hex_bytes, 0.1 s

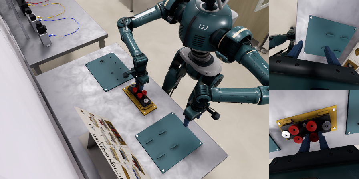R 30 951 781, 0 100 0, -57 0 82, 26. L 273 868 502, 0 100 0, -82 0 -57, 69. Base. Camera 1035, 0 78 62, 100 0 0

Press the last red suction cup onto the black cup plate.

7FF801823800800800DCB800800800800800800600800800800
